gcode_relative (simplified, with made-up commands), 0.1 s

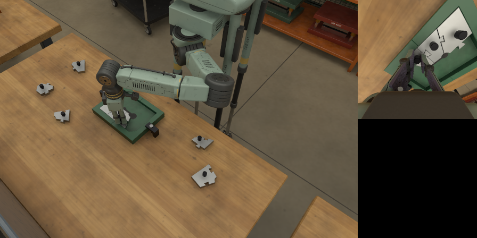R 611 -68 51, 0 -1 -100, -79 -61 0, 14. Base. Camera 1048 508 963, -49 -34 -80, -56 83 0

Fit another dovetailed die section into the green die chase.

G91 G1 X0.0 Y-0.1 Z0.8 A0.0 B0.0 C0.0 S25.4
